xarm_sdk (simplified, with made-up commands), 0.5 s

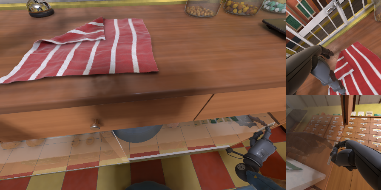R 358 -651 465, 58 -68 -45, 7 -51 86, 0, tips 35 77 94, 29 108 121, 6 40 65, -13 38 59. L 585 66 1066, 0 0 -100, -100 0 0, 96, tips 17 13 122, 29 -106 123, 6 -107 125, -18 -107 121. Camera 263 -14 1077, 61 -11 -78, -18 -98 0
right.set_servo_cartesian([357.9, -651.2, 464.7, 117.6, -14.1, 32.8])
right.set_gripper_position(0)
right.move_thumb(35.4, 77.3, 94.4)
right.move_index(29.4, 108.1, 120.5)
right.move_middle(5.6, 39.8, 65.0)
right.move_ring(-13.0, 37.6, 59.2)
left.set_servo_cartesian([585.5, 65.5, 1066.3, -180.0, 0.0, -89.8])
left.set_gripper_position(850)
left.move_thumb(16.9, 12.6, 122.0)
left.move_index(29.1, -106.0, 123.5)
left.move_middle(5.6, -106.9, 124.6)
left.move_ring(-18.0, -107.0, 121.0)

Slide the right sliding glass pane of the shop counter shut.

right.set_servo_cartesian([361.2, -665.2, 465.6, 119.0, -14.2, 32.3])
right.move_thumb(34.8, 77.1, 94.7)
right.move_index(30.3, 114.1, 118.5)
right.move_middle(5.6, 39.4, 65.5)
right.move_ring(-12.8, 37.6, 59.1)
left.set_servo_cartesian([585.6, 65.4, 1066.2, -180.0, 0.1, -89.8])
